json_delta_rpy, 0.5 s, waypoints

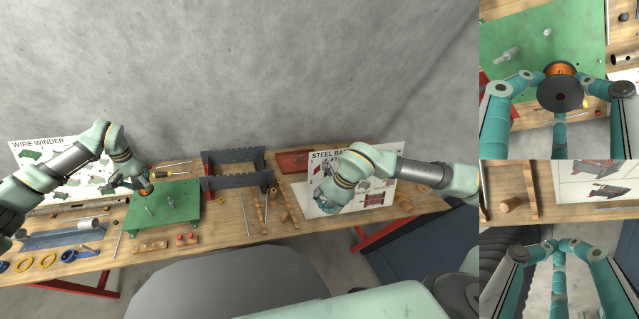R 339 -356 989, 0 0 -100, -55 -83 0, 0, tips 0 -8 147, 7 3 147, -6 4 147. L 536 294 996, -2 0 -100, -27 96 0, 41, tips 0 29 147, 25 -13 146, -26 -13 146. Base. Camera 106 -13 1524, 68 -11 -72, -16 -99 0

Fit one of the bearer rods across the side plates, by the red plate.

{"right": {"position": {"x": -0.4, "y": -1.1, "z": -0.3}, "rotation": {"roll": 0.0, "pitch": -0.1, "yaw": 0.0}, "thumb": {"thumb_x": 0.0, "thumb_y": 3.1, "thumb_z": -1.5}, "index": {"index_x": -4.6, "index_y": -3.1, "index_z": -2.2}, "middle": {"middle_x": 4.7, "middle_y": -2.3, "middle_z": -2.6}}, "left": {"position": {"x": 31.3, "y": -56.9, "z": -59.4}, "rotation": {"roll": 0.4, "pitch": -0.3, "yaw": 9.1}, "grip": 0.18, "thumb": {"thumb_x": 0.0, "thumb_y": -26.3, "thumb_z": -11.7}, "index": {"index_x": -21.1, "index_y": 18.8, "index_z": -12.2}, "middle": {"middle_x": 23.1, "middle_y": 21.0, "middle_z": -14.1}}, "base": {"forward": 0.1, "left": -0.1, "turn_left": 0.0}}
